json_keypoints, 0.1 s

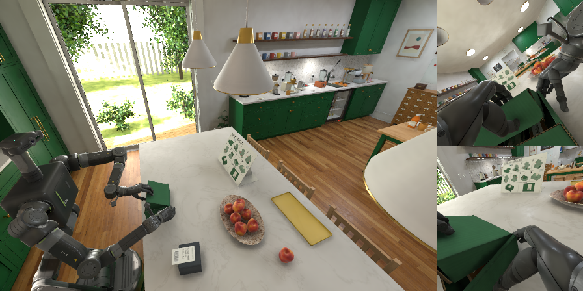R 549 -129 53, -18 69 -70, 97 25 0, 96, tips 15 -12 123, 20 102 125, 4 106 125, -12 106 121, -28 104 102. L 478 -39 133, 61 -7 -79, -79 7 -61, 39, tips 14 -20 124, 21 -74 125, 4 -75 125, -12 -74 121, -27 -73 109. Base. Camera 613 -997 1042, 30 80 -53, 93 -36 -1
{"right": {"points": [571.1, -211.7, 137.5, 493.3, -143.6, 53.5, 605.6, -114.6, 53.0], "thumb": [14.8, -12.0, 123.1], "index": [20.5, 102.1, 125.2], "middle": [4.3, 106.5, 125.4], "ring": [-12.1, 106.3, 121.1], "little": [-28.0, 104.1, 102.4]}, "left": {"points": [404.6, -31.6, 227.6, 454.6, -37.3, 114.7, 501.3, -41.5, 151.2], "thumb": [14.2, -19.7, 124.3], "index": [20.8, -73.9, 125.3], "middle": [4.0, -74.5, 124.9], "ring": [-12.5, -73.5, 121.5], "little": [-27.2, -73.3, 109.4]}, "base": [0.0, 0.0, 0.000]}

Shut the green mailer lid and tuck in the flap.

{"right": {"points": [570.2, -211.0, 136.5, 491.9, -143.4, 52.5, 604.1, -113.9, 51.8], "thumb": [15.5, -12.6, 122.9], "index": [20.7, 95.4, 126.9], "middle": [4.3, 106.6, 125.3], "ring": [-12.1, 106.5, 121.1], "little": [-28.0, 104.2, 102.5]}, "left": {"points": [396.7, -30.8, 212.3, 460.7, -37.7, 108.6, 493.6, -40.6, 138.7], "thumb": [14.4, -24.7, 123.3], "index": [20.9, -72.6, 124.5], "middle": [4.0, -73.7, 124.8], "ring": [-12.4, -73.9, 121.4], "little": [-27.3, -73.3, 109.4]}, "base": [0.1, 0.0, 0.000]}
